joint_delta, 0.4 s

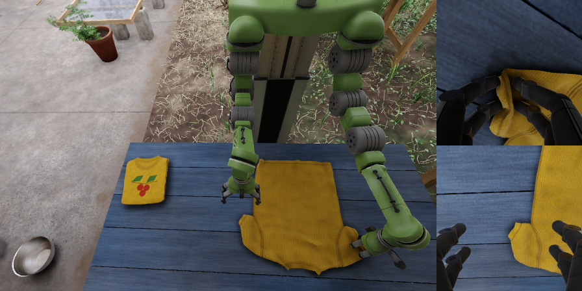R joints 1 -5 84 43 71 -160 -20, 538 -206 929, 9 0 -100, 1 100 0, 112, tips 18 -64 147, 18 64 147, -18 64 147, -18 -63 147. L joints 6 44 31 19 40 -114 148, 679 251 816, 2 -4 -100, 44 -90 5, 14, tips 18 10 147, 18 -20 146, -18 -16 147, -18 15 146. Torso joints 627. Base. Camera 837 -229 1750, -55 -8 -83, -5 100 -6

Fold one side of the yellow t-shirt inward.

R500501499499500500500501t500500500i500500500m500501500r500500500 L498497499501499503500486t500493500i500508500m500509500r500494500 B500500500
